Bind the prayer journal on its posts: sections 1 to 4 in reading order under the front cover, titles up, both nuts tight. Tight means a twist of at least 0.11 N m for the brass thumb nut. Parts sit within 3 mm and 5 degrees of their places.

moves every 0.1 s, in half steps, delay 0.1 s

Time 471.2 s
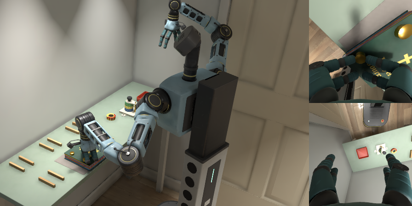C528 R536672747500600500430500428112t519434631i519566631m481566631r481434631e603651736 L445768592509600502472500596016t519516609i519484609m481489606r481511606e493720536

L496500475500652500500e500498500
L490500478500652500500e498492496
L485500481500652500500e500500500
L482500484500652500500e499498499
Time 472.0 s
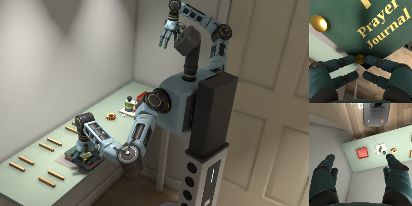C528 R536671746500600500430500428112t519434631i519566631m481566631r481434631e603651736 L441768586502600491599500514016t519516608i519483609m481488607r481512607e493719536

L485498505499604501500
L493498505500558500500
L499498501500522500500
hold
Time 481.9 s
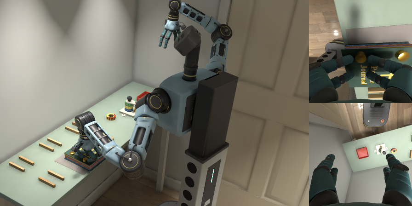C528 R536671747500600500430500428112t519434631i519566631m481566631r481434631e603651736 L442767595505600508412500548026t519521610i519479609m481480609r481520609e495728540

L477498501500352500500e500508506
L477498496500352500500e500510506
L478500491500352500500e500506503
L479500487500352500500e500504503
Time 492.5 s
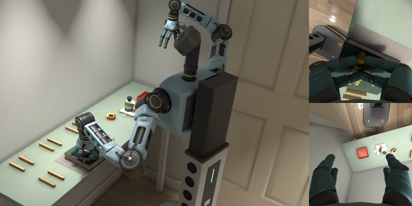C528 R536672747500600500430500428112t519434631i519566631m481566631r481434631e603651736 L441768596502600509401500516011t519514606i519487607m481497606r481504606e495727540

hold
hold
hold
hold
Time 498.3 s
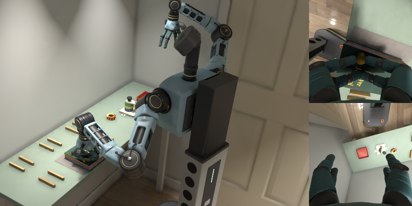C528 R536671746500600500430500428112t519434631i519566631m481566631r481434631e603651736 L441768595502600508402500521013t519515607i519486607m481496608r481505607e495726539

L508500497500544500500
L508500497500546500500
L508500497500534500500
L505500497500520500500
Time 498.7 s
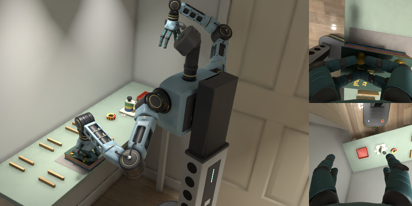C528 R536672747500600500430500428112t519434631i519566631m481566631r481434631e603651736 L442768595504600508408500540011t519514606i519487607m481496608r481504607e494725538

hold
hold
hold
L504500498500516500500
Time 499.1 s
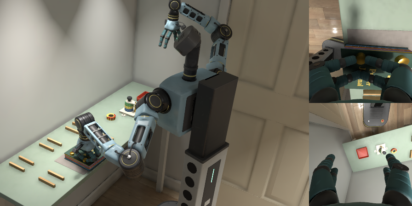C528 R536672747500600500430500428112t519434631i519566631m481566631r481434631e603651736 L442768595504600507412500548012t519514607i519486608m481496608r481505607e494724538

L505500497500532500500
L507500495500546500500
L508500494501548501500
L507500495501536501500
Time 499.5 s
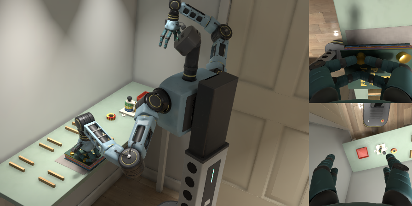C528 R536671746500600500430500428112t519434631i519566631m481566631r481434631e603651736 L443768595505600506419500559011t519514606i519487607m481496608r481504607e494723538

hold
hold
hold
Lt500489493i500518485m500517482r500484486
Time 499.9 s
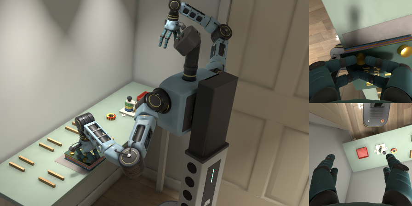C528 R536672746500600500430500428112t519434631i519566631m481566631r481434631e603651736 L443768594506600506430500571012t519514606i519486607m481495609r481504607e494722537

hold
L503500500
hold
L503500500i500519483
hold
Lt500493496i500513490m500512490r500490492
Lt500499500i500502499m500502499r500498499
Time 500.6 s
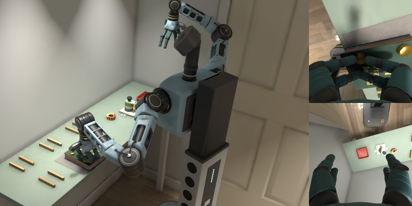C528 R536671746500600500430500428112t519434631i519566631m481566631r481434631e603651736 L443768594506600506430499571013t519514606i519485608m481495609r481504607e494722537

L503504503t500502501i500498500m500498500r500502500
L503506503500498497500t500504500i500495500m500495499r500505499
Lt500508501i500493501m500489499r500511500
L503502500t500508502i500493501m500486500r500514501
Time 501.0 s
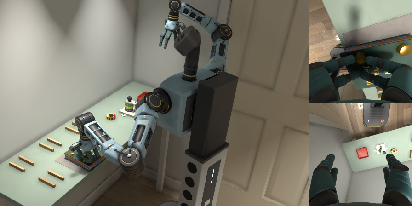C528 R536672747500600500430500428112t519434631i519566631m481566631r481434631e603651736 L443768594506600506430500571020t519518607i519482608m481491609r481508607e494722537

L501496499500492500500t500505502i500495501m500489500
L499494501500472500500t500499501i500497501
L493494505500446500500t500498501i500501501r500503501
L489496506500418500500t500499499i500503499m500502498r500498499
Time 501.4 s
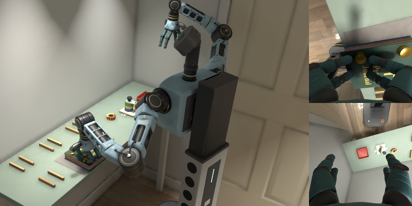C528 R536671746500600500430500428112t519434631i519566631m481566631r481434631e603651736 L443768594506600507424500565029t519522609i519477609m481479609r481520608e494723537

L486496506500400500500t500499500i500502500m500501500r500500501
L485498505500388500500t500498499i500502499m500503499r500498499
L485498502501398501500t500497499i500504498m500505498r500496498
L490504502500432500500t500500501i500500501m500499500r500501500
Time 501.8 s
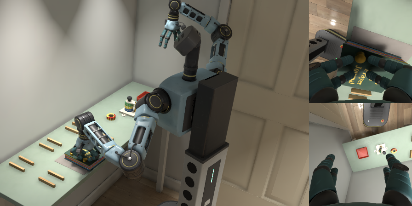C528 R536671747500600500430500428112t519434631i519566631m481566631r481434631e603651736 L441767596502600509401500515025t519520608i519479608m481481609r481519608e494726539

L496506499500466500500i500499501r500502501
L500504500t500501501
hold
hold
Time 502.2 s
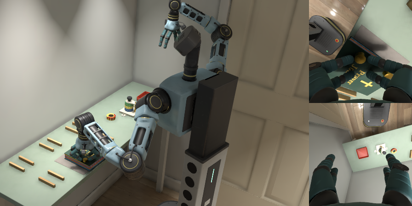C528 R536671747500600500430500428112t519434631i519566631m481566631r481434631e603651736 L439768596500600509400500493025t519521609i519480609m481480609r481520609e495729541

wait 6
Lt500495500i500505500m500505500r500495500
L503500497
Lt500495500i500505500
Lt500495500i500505500m500505500r500495500
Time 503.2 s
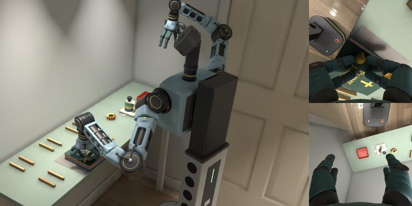C528 R536672747500600500430500428112t519434631i519566631m481566631r481434631e603651736 L440768596500600509400500493018t519517609i519482609m481483609r481517609e495729541

Lt500495500i500505500r500495500
L503500500t500501500i500499500m500504500r500495500
L503502500500502500500i500500499m500505500r500495500
Lt500500499i500500499r500495500
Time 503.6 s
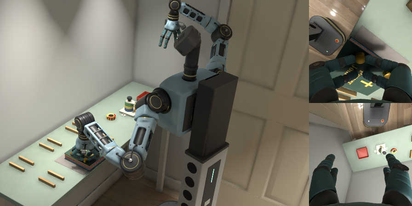C528 R536672747500600500430500428112t519434631i519566631m481566631r481434631e603651736 L440768595500600509400500493016t519516610i519483610m481488609r481511609e495729541

Lm500504501r500495501
Lt500499500m500505500r500495500
Lm500505500
Lt500495497i500508496m500506495r500494495
L501504499t500490493i500515489m500512488r500488488
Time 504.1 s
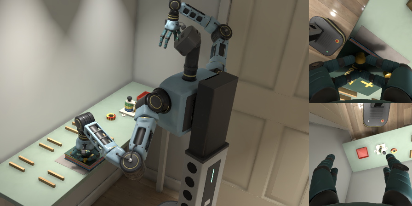C528 R536672747500600500430500428112t519434631i519566631m481566631r481434631e603651736 L440768595500600508400500494017t519516609i519483609m481493610r481506610e495729541

Lt500486489i500520483m500516482r500483482
Lt500487490i500519484m500515484
Li500519485m500515486r500484485
Lt500488492
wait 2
L504500501501514501500
L507500501501528501500
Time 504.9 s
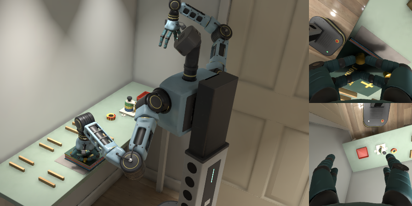C528 R536672747500600500430500428112t519434631i519566631m481566631r481434631e603651736 L440768595500600508400500494014t519515607i519485608m481495607r481504607e495729541

L508500500501538501500
L510500498500542500500
L510500498500542500500
L508500500500540500500i500517487
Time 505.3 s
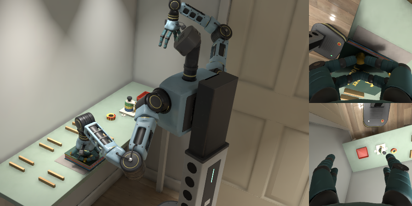C528 R536672747500600500430500428112t519434631i519566631m481566631r481434631e603651736 L441768595501600509401500511010t519513607i519486607m481496606r481503606e495728540

L507500498500530500500
hold
Li500518486
hold
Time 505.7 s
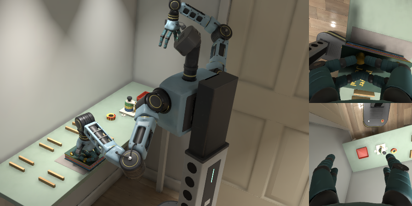C528 R536671747500600500430500428112t519434631i519566631m481566631r481434631e603651736 L442768595503600508404500529009t519513607i519487607m481496606r481503607e495726539

hold
L504500498500516500500
L507500498500532500500
L508500497500546500500
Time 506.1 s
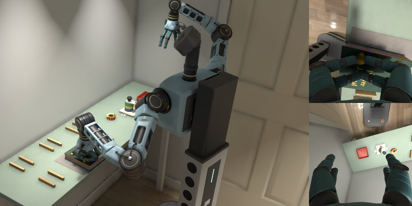C528 R536671747500600500430500428112t519434631i519566631m481566631r481434631e603651736 L442768595503600508406500534009t519513607i519487607m481496606r481503607e495726539

L508500497501546501500
L505500497501534501500
L505500497500520500500
hold
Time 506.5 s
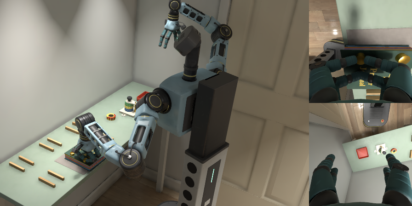C528 R536671746500600500430500428112t519434631i519566631m481566631r481434631e603651736 L443768595504600507416500554009t519513607i519487607m481496606r481503607e495724538

hold
L503500500
hold
L503500500500508500500
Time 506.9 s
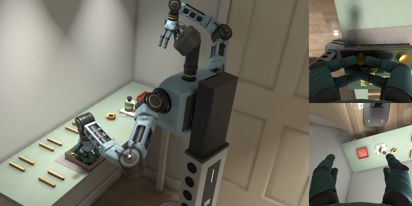C528 R536672747500600500430500428112t519434631i519566631m481566631r481434631e603651736 L443768594505600507417500556009t519513607i519487608m481496606r481503607e494724538

L505500497500522500500
L507500495500534500500
L507500495500542500500
L507500495500540500500
